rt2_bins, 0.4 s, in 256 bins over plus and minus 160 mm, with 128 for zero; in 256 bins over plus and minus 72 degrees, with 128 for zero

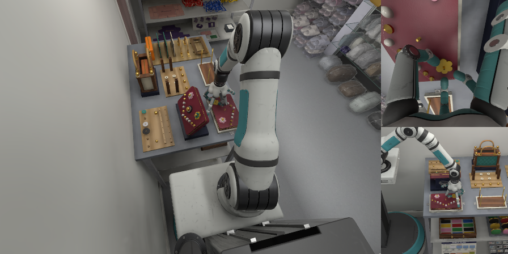R 581 -98 50, 0 0 -100, 86 52 0, 40, tips 0 -28 133, 112 -36 130, 16 22 133, -16 22 133, -113 -36 129. Base. Head -12 60. Camera 8 173 825, 49 -10 -87, -21 -98 0

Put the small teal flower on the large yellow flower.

0 129 133 172 128 128 142 202 128 130 127 128 128 128 128 126 128 129 126 128 128 128 128 128 128 128 128 128
